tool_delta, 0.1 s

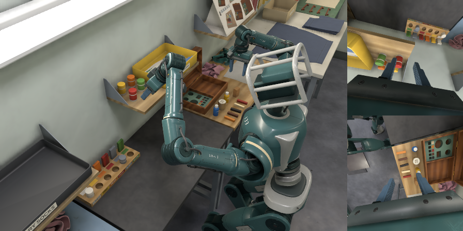R 325 876 1383, 0 100 1, -85 0 53, 58. L -97 737 1007, -49 82 29, -52 -1 -85, 45. Base. Camera 1958, 0 65 76, 100 0 0

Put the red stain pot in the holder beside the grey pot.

R500500500 L463486523500500500500
